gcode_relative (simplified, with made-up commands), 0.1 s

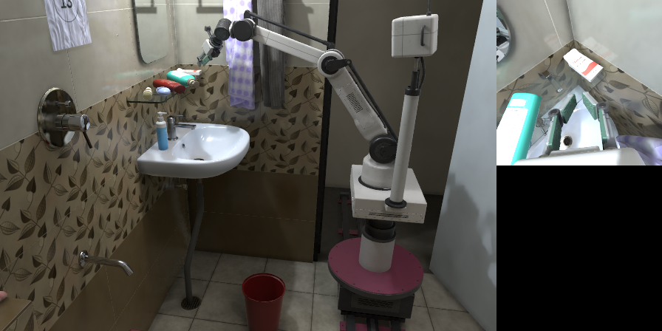R 927 -159 1227, 59 -42 -69, -58 -82 0, 14. Base. Camera 296 1839 1567, 18 -90 -40, -98 -19 -1

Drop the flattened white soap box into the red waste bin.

G91 G1 X4.2 Y-12.0 Z4.9 A-0.7 B-0.6 C-0.6 S14.0
